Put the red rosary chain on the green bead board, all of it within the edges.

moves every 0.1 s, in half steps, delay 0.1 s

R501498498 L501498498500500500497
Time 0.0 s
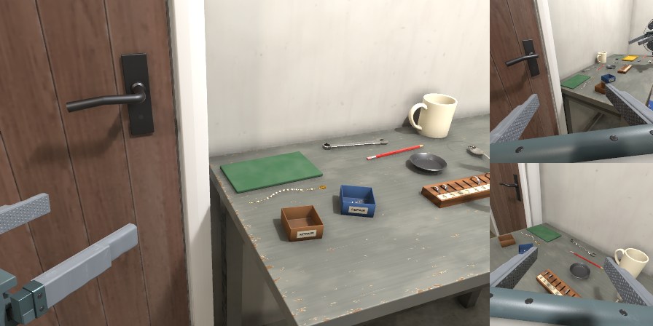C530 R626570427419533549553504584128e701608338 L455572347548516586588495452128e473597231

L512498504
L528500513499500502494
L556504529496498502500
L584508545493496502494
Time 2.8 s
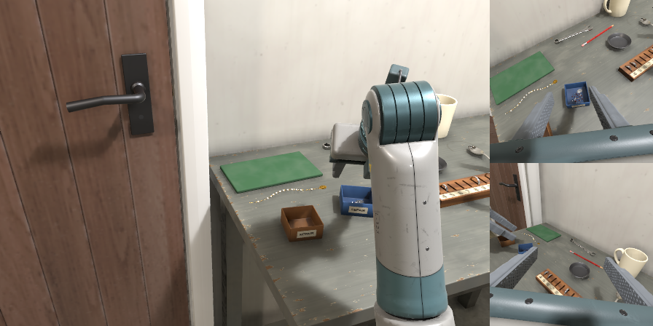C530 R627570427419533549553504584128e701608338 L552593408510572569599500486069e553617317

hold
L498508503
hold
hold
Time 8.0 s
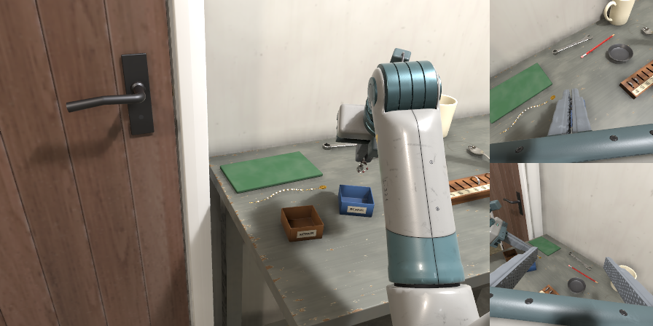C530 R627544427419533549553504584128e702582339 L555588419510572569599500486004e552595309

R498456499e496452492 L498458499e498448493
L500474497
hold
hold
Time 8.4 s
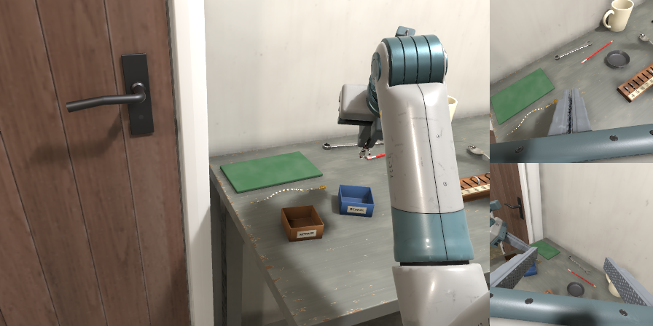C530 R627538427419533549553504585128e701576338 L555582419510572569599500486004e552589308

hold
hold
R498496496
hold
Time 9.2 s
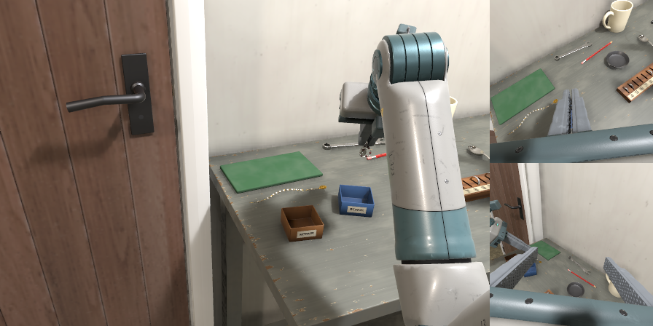C530 R627537427419533549553504584128e701576338 L555582419510572569599500486004e552589308

hold
hold
hold
hold
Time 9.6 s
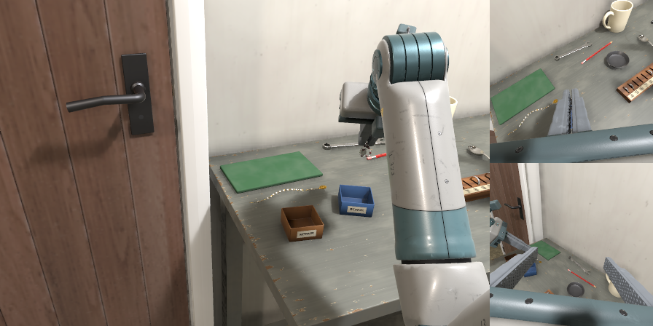C530 R627537427419533549553504584128e701576338 L555582419510572569599500486004e552589308

hold
hold
hold
hold
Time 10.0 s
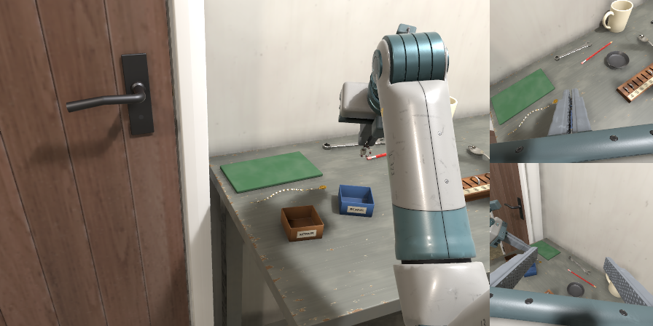C530 R627537427419533549553504584128e701576338 L555582419510572569599500486004e552589308

hold
hold
hold
hold
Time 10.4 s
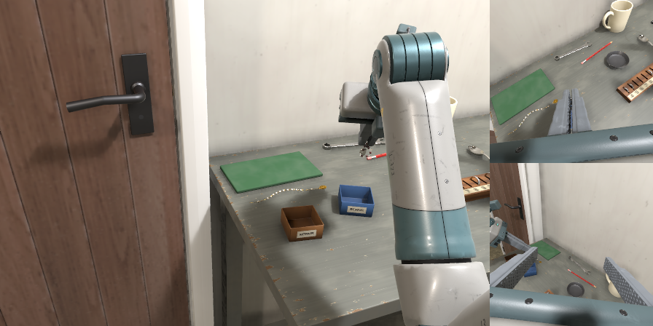C530 R627537427419533549553504584128e701576338 L555582419510572569599500486004e552589308

hold
hold
hold
hold
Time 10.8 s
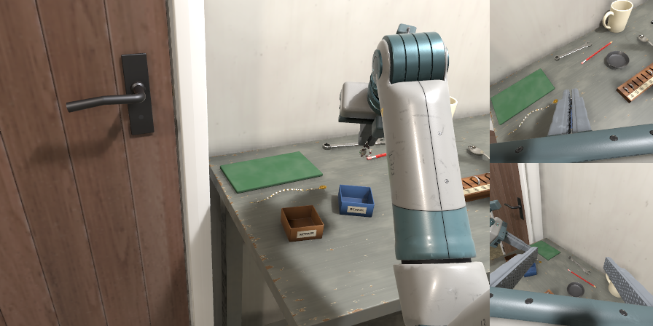C530 R627537427419533549553504584128e701576338 L555582419510572569599500486004e552589308

hold
hold
hold
hold
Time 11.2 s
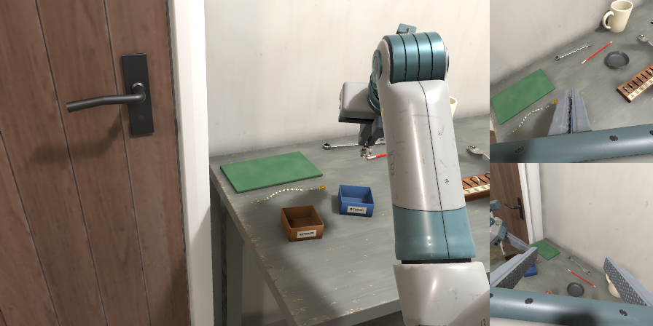C530 R627537427419533549553504584128e701576338 L555582419510572569599500486004e552589308

hold
hold
hold
hold
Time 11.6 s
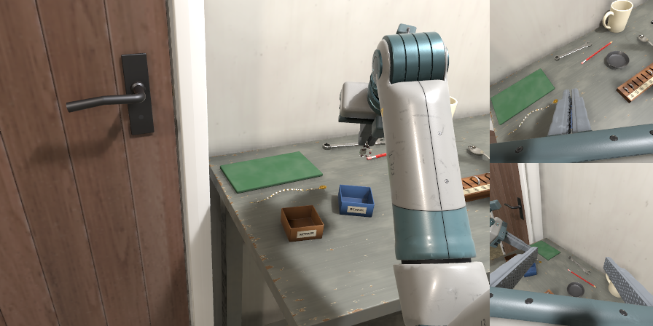C530 R627537427419533549553504584128e701576338 L555582419510572569599500486004e552589308

hold
hold
hold
hold
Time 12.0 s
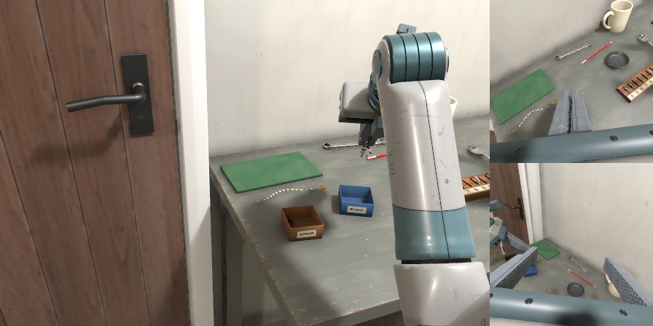C530 R627537427419533549553504584128e701576338 L555582419510572569599500486004e552589308

hold
hold
hold
hold
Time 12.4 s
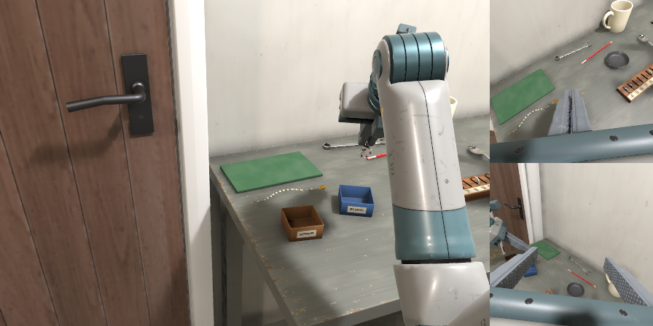C530 R627537427419533549553504584128e701576338 L555582419510572569599500486004e552589308

hold
hold
hold
hold
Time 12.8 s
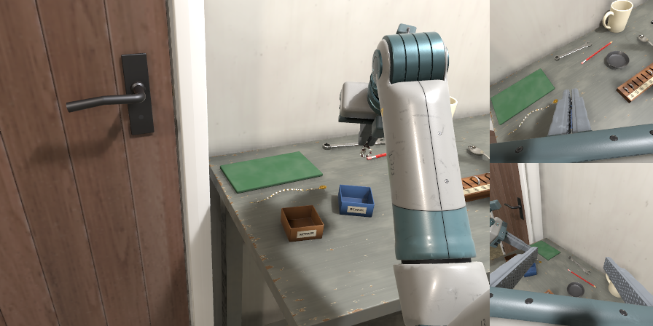C530 R627537427419533549553504584128e701576338 L555582419510572569599500486004e552589308

hold
hold
hold
hold
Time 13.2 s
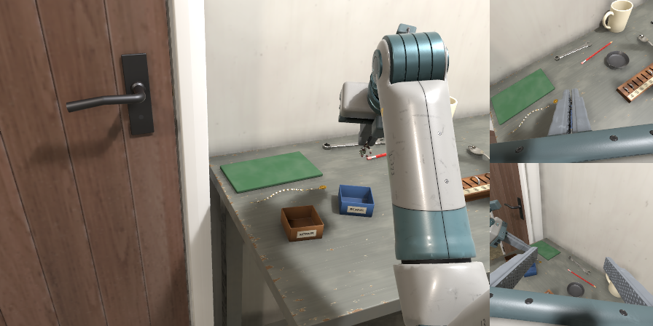C530 R627537427419533549553504584128e701576338 L555582419510572569599500486004e552589308

hold
hold
hold
hold
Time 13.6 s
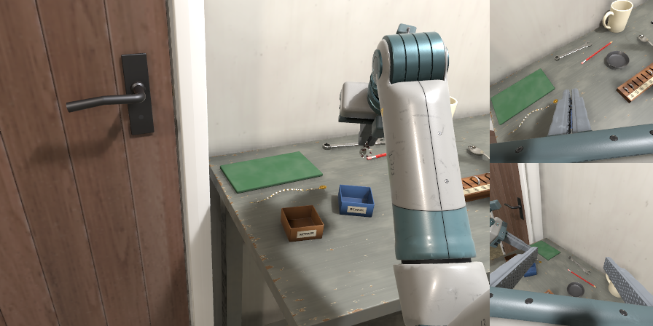C530 R627537427419533549553504584128e701576338 L555582419510572569599500486004e552589308

hold
hold
hold
hold
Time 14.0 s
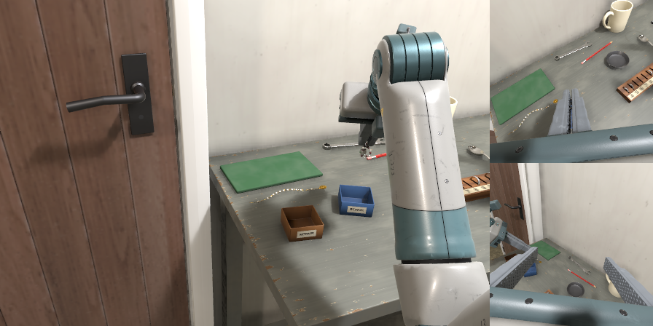C530 R627537427419533549553504584128e701576338 L555582419510572569599500486004e552589308

hold
hold
hold
hold
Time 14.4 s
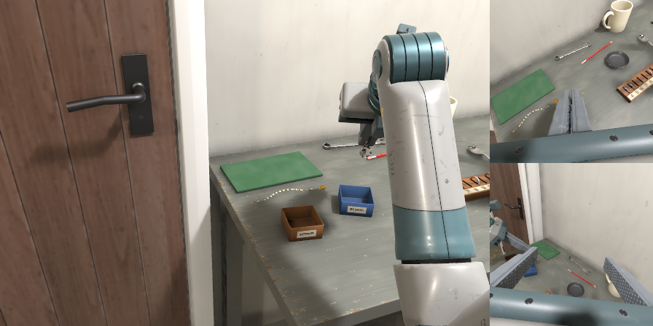C530 R627537427419533549553504584128e701576338 L555582419510572569599500486004e552589308

hold
hold
hold
hold
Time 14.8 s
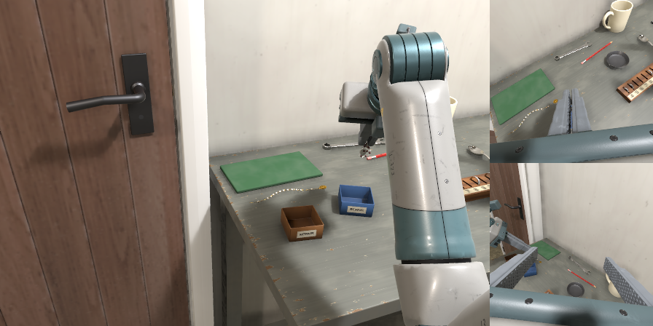C530 R627537427419533549553504584128e701576338 L555582419510572569599500486004e552589308

hold
hold
hold
hold
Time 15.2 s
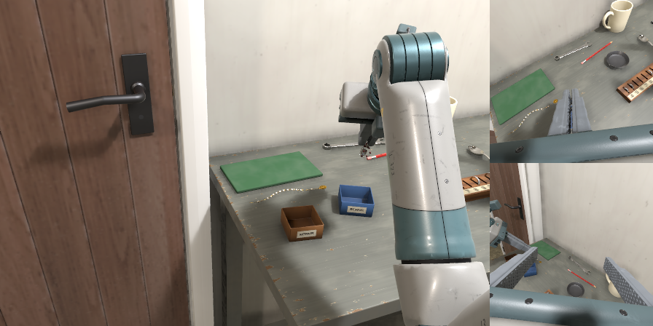C530 R627537427419533549553504584128e701576338 L555582419510572569599500486004e552589308

hold
hold
hold
hold
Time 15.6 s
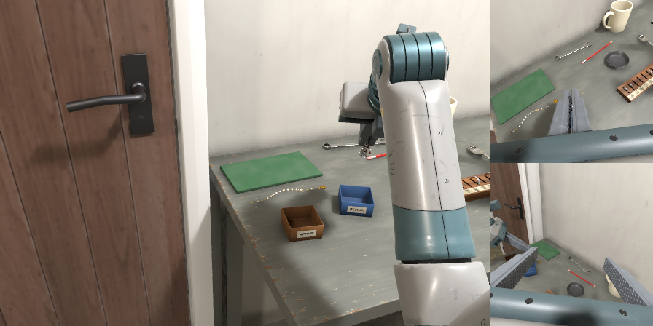C530 R627537427419533549553504584128e701576338 L555582419510572569599500486004e552589308

hold
hold
hold
L487494510500498500500
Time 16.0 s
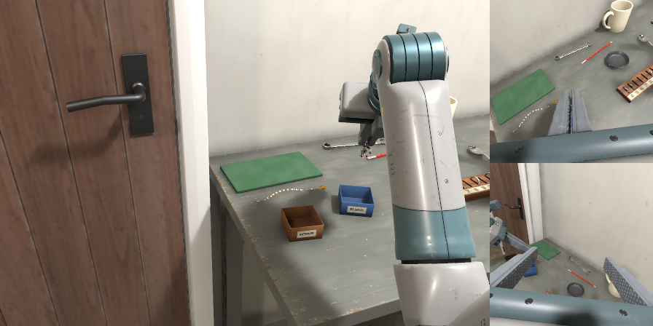C530 R627537427419533549553504584128e701576338 L555582419510572569599500486004e552589308

L474488525e504486528
L454480548502494501500e509476549
L437474568502492501500e507466565
L424470583502490501500e513456580
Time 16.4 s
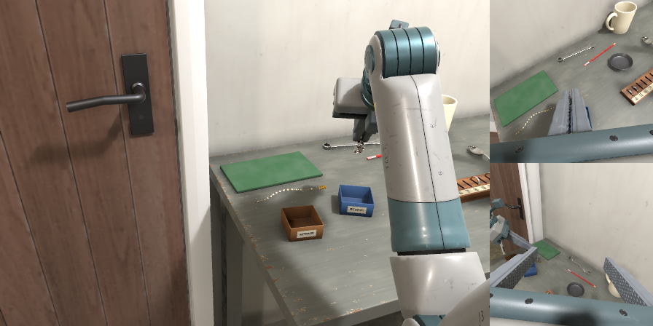C530 R627537427419533549553504584128e701576338 L552580422509572569599500487004e552587312

L416466590502490501500e500450587
L411468593502490501500
L408474594502490501500
L412498589503490500500
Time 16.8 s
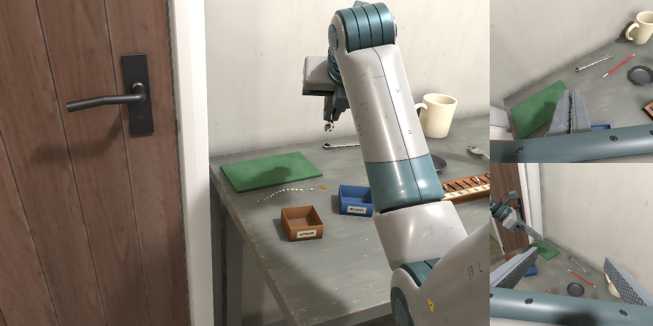C530 R627537427419533549553504584128e701576338 L538575438505572570600500492004e550578328

L418526576503492500500e471468543
L437560555e492486517
L453586533502496501500
L468602516
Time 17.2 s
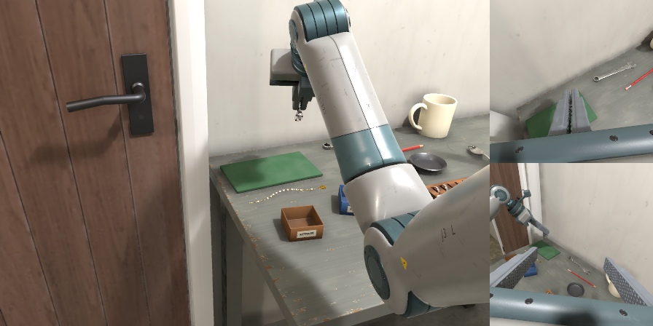C530 R627537427419533549553504584128e701576338 L527579450503571570600500496004e547574333

L475608504
L474604495502498501500
L469594492e481522469
L462578487e475520474
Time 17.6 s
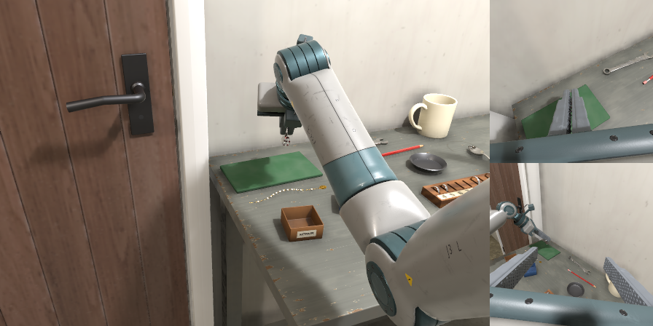C530 R627537427419533549553504584128e701576338 L522597452502571570600500497004e547578328

L460564483e469516477
L456546482
L457534481
L459522482
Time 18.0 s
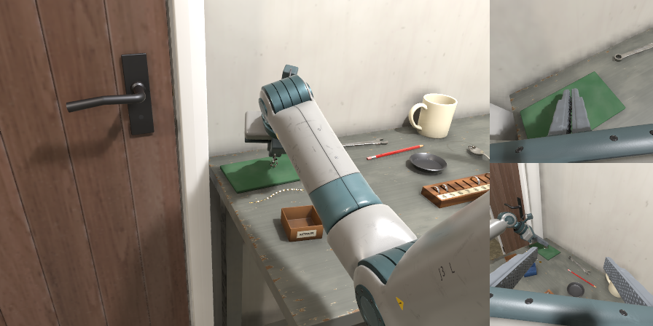C530 R627537427419533549553504584128e701576338 L516607450502571571600500497004e542581324

L462514484
L474506488
hold
hold
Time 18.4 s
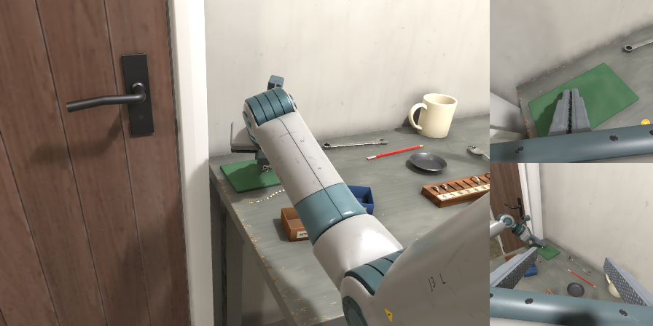C530 R627537427419533549553504584128e701576338 L510610448502571571600500497004e540581323

hold
hold
hold
L498498499500500500526
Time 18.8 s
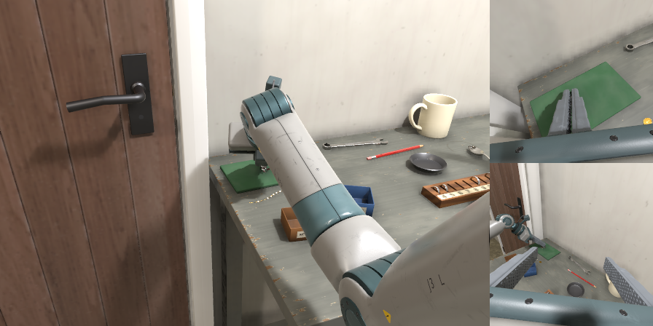C530 R627537427419533549553504584128e701576338 L510610448502571571600500497004e539581323

hold
hold
L500498497
hold
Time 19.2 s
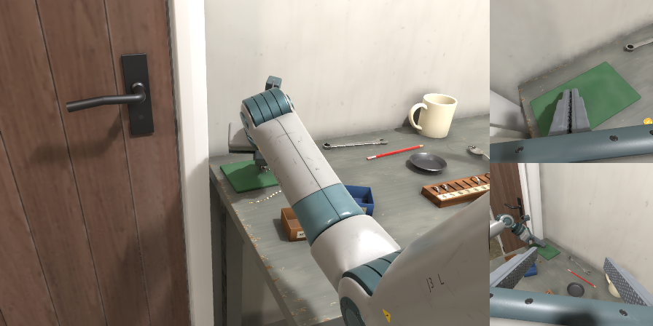C530 R627537427419533549553504584128e701576338 L510610448502571571600500497003e539581323

hold
L500498497500500500504
L499488494
L497476490500500500510
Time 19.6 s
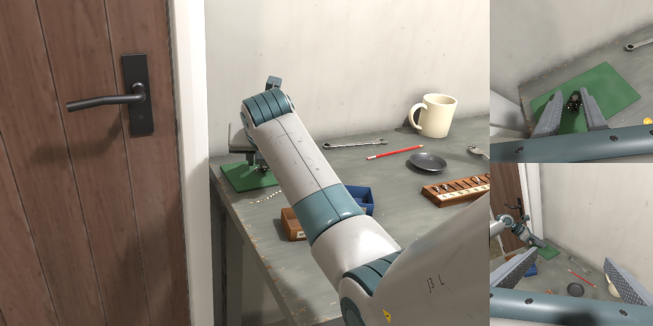C530 R627537427419533549553504584128e701576338 L510610448502571571600500497034e539581323

L498454479
L498434469500500500512e524498505
L499418454e531498505
L499408447500500500510
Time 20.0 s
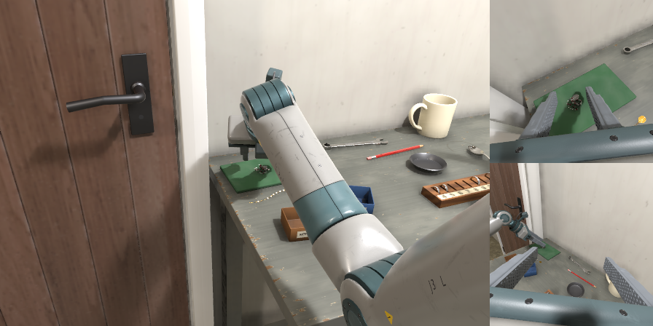C530 R627537427419533549553504584128e701576338 L510603444502571571600501497056e542582323

L498404442
L497406440500500500504
L498420449
L497438460
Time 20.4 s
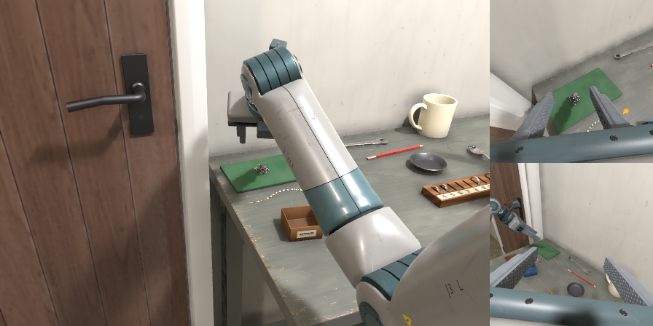C530 R627537427419533549553504584128e701576338 L510588436501571571600501497070e545582323

L499460474
hold
hold
L498496496
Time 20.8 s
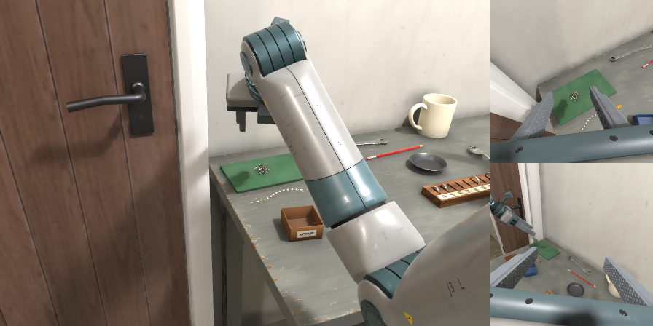C530 R627537427419533549553504584128e701576338 L510582432501571571600501497070e545581323

hold
hold
hold
hold
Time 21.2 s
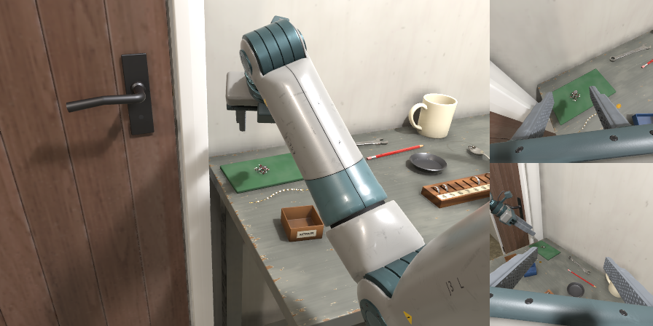C530 R627537427419533549553504584128e701576338 L510582432502571571600501497070e545581323

hold
hold
hold
hold
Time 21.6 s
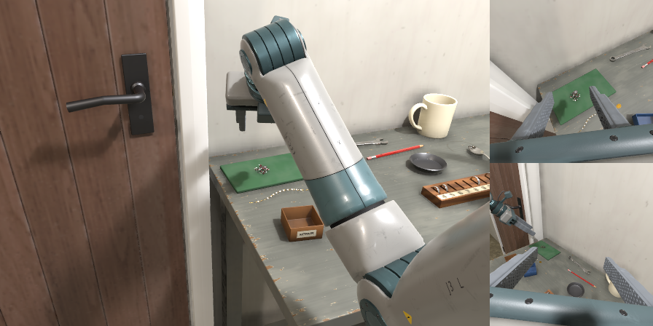C530 R627537427419533549553504584128e701576338 L510582432502571571600501497070e545581323

done
